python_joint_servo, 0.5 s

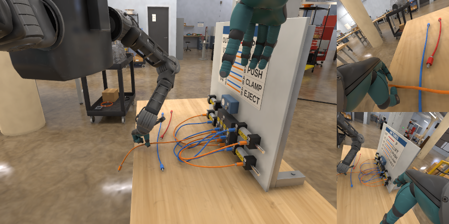R joints 107 62 -94 95 -53 75 148, 512 -243 513, -17 7 -98, 39 92 0, 96, tips 15 -12 123, 21 106 124, 4 106 125, -13 107 122. L joints 44 38 -113 112 -121 93 58, 149 217 21, 10 14 -99, 81 -58 0, 9, tips 17 -30 107, 18 -65 108, 6 -43 74, -10 -40 66. Torso joints 570. Base. Camera 478 -629 575, -22 90 -38, 97 24 0
right.servo_j([1.869, 1.086, -1.640, 1.652, -0.923, 1.300, 2.585])
right.gripper.move(0.096)
right.move_thumb(0.015, -0.012, 0.123)
right.move_index(0.021, 0.106, 0.124)
right.move_middle(0.004, 0.106, 0.125)
right.move_ring(-0.013, 0.107, 0.122)
left.servo_j([0.771, 0.663, -1.966, 1.956, -2.120, 1.625, 1.019])
left.gripper.move(0.009)
left.move_thumb(0.017, -0.030, 0.107)
left.move_index(0.018, -0.065, 0.108)
left.move_middle(0.006, -0.043, 0.074)
left.move_ring(-0.010, -0.040, 0.066)
torso.move(0.570)
base.move(0.000, 0.000, 0.000)

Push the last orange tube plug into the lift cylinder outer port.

left.servo_j([0.757, 0.649, -1.969, 1.917, -2.129, 1.606, 1.005])
left.move_index(0.017, -0.064, 0.108)
left.move_middle(0.006, -0.044, 0.075)
